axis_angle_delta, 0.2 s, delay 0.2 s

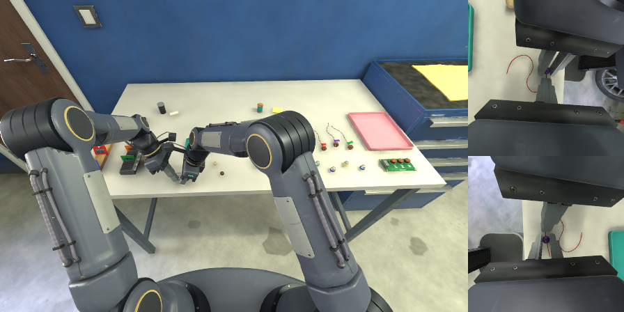R 472 201 17, -4 44 -90, 100 10 0, 15. L 473 233 22, -23 -42 -88, -96 -3 27, 0. Camera 51 4 653, 64 1 -76, 2 -100 0

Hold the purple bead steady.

right position: 0.0 0.0 -0.1; rotation: -0.93 0.35 -0.08 0.5; gripper: 3.0
left position: 0.0 0.0 -0.1; rotation: -0.97 -0.13 -0.19 0.5; gripper: 0.0
